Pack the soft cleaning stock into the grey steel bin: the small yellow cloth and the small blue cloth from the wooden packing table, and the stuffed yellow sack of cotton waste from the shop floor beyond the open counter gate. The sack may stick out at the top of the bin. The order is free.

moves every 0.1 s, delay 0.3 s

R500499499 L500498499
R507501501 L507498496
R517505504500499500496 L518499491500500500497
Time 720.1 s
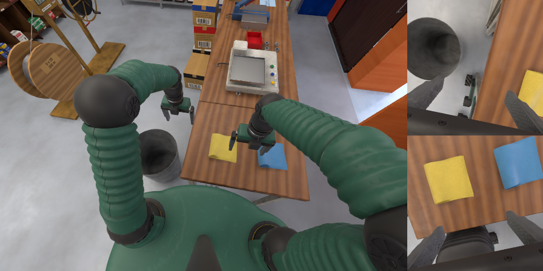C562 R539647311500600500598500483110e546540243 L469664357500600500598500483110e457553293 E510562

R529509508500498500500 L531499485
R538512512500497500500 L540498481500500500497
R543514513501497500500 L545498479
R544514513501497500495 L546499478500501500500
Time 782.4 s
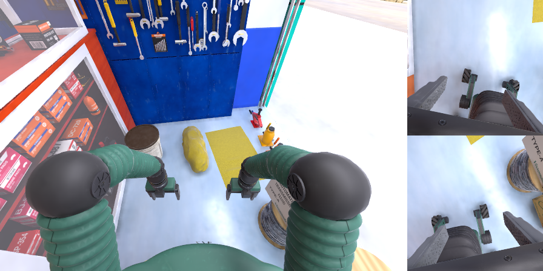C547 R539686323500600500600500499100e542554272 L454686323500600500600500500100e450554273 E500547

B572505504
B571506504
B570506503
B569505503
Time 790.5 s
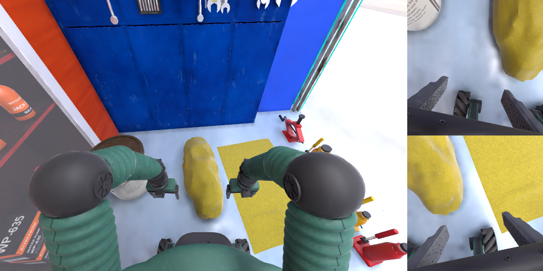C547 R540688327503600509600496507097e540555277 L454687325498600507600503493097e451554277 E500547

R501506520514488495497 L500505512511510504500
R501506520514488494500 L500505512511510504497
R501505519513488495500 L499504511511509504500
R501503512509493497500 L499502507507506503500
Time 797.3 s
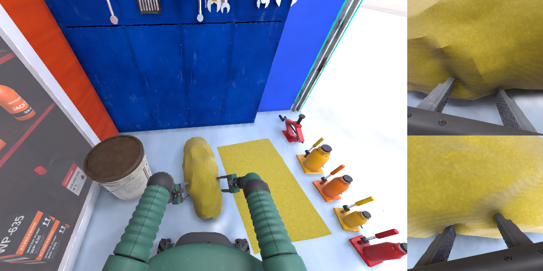C547 R524758374439574530482450585072e546643312 L471758364545573552517550415074e459634314 E500547

R482500499500499504490 L515497503501503498490
R481500498500499504490 L516497503501503498490
R482499498500500504490 L516498502501502497490
R482499499500499504490 L516497502501502497490
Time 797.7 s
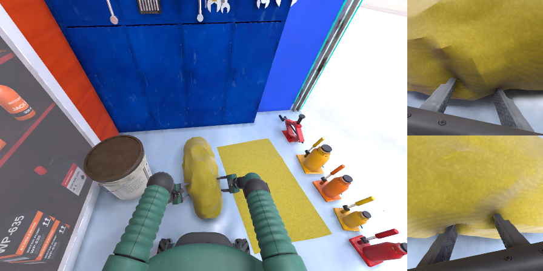C547 R524757374439574530482450585067e546643312 L472758365545573551517550415069e459634314 E500547

R482500499500499504490 L515497502501503497490
R481500499500499504490 L516498502501503497490
R481500499500499504490 L516498502501503497490
L516497502501503498490
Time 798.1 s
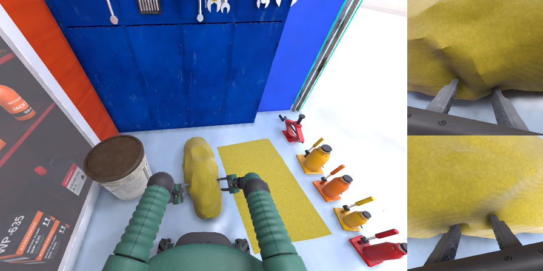C547 R523757374439574530482451585054e546643313 L472758365545573552518550415059e460634314 E500547

L516497502501503498490
L516498502501503497490
R481495498 L516493502502503497490
R481488498 L516485502
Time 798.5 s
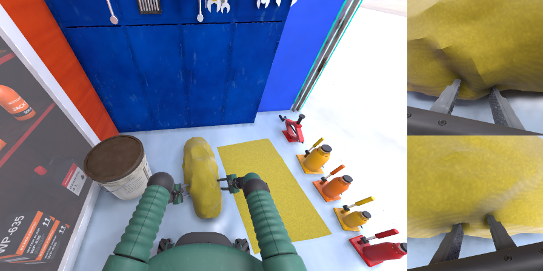C547 R523757374439573530483451585045e546643313 L472758365544573552517549415051e460633314 E500547

R481477499 L517475503501504497500
R482464500 L517463503
R482453498499499504500 L518454501500504496500
R482448495496499504500 L518449498498504496504
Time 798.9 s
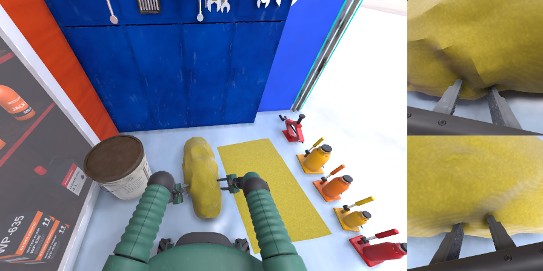C547 R523756373440574530483451585044e545640313 L472756364544573552518550415047e460631313 E500547

R481447490493499505500 L518447495495505495500
R481446485490500505500 L518445492492506495500
R482446483488500505500 L518445490490506494500
R481446482488500505500 L518445489489506494500
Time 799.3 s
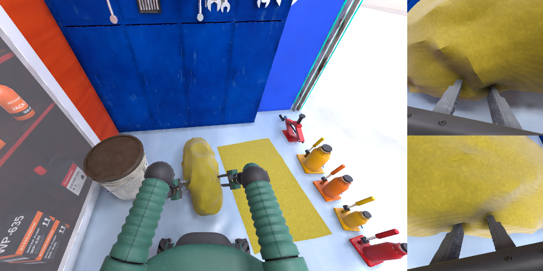C547 R523740372442576529483454587044e541623315 L472740363544575549517547413047e462615313 E500547

R481448482487500505500 L518446488489506494500
R481446481487501504500 L518446487489505494500
R481446482487501504500 L518446487488505494500
R482445482487501504500 L518446487488506494500
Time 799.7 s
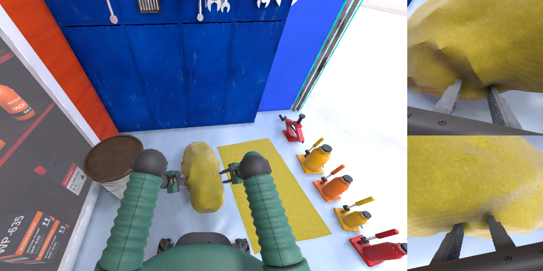C547 R523720365443580517485469594044e535604312 L472719359547581535516531406047e460593308 E500547

R482447482487501505500 L518447486488506494500
R482447482487501505500 L517447485488505494500
R482446482488501504500 L517447484488504494500
R483445481488502504500 L517447485488504494500
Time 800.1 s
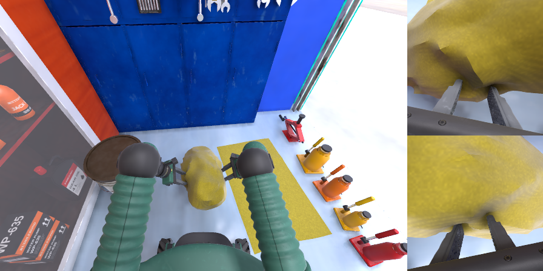C547 R523699358445583503488488599044e531589306 L471698353549585518514513402047e461577300 E500547

R484446482487502504500 L516448486487505494500
R484446482487502504500 L516448485487505494500
R484446481487502504500 L515449483486503494506
R484446481488502504500 L514447483486502494500
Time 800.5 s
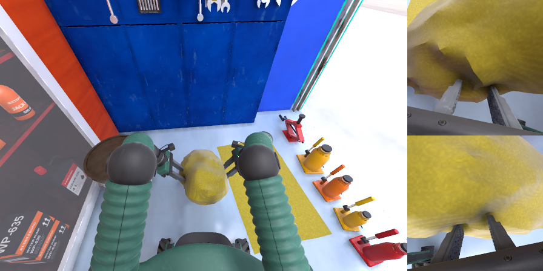C547 R523678351446584489492507599044e529578299 L471677348551586500511494401047e462568292 E500547

R486446482489502504500 L514448485486503494500
R486446483489502504500 L515448485487503494500
R486448482489503504500 L514451484487502494500
R487452482489503504500 L513455484487501494500
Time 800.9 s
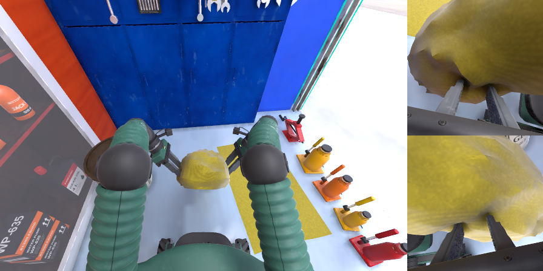C547 R522657343447581474496528596043e530572294 L471656342553583482507474404042e461565289 E500547

R487460485490502504500 L513462486489501494500
R488469490493501504500 L513470489492501495500
R488479494497501504500 L513480493494501495500
hold
